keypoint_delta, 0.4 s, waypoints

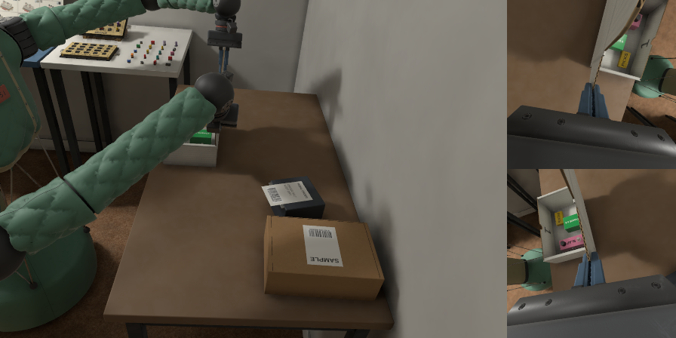R -55 528 871, -1 78 63, 100 3 -3, 2. L -60 505 1207, -1 96 -29, -100 -3 -6, 2. Base. Camera 704, 5 60 80, 100 -9 0

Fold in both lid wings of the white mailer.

R431496520581503487567502470 L456498485540501504526501520 B500500500
